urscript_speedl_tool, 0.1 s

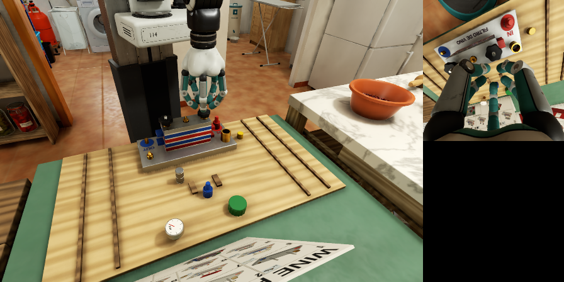R -14 293 527, 1 100 0, 60 0 -80, 30, tips 0 -23 146, 22 -7 147, 14 19 146, -13 19 146, -22 -7 147. Base. Camera 481, 2 63 78, 100 -3 0

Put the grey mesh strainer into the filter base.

speedl(in_tool([-0.206, 0.108, 0.087, 0.04, 0.00, -0.20]), a=5)
rq_move(207)
set_thumb([0.000, 0.000, 0.000])
set_index([0.000, 0.000, 0.000])
set_middle([0.000, 0.000, 0.000])
set_ring([0.000, 0.000, 0.000])
set_little([0.000, 0.000, 0.000])
set_base([0.000, 0.000, 0.00])
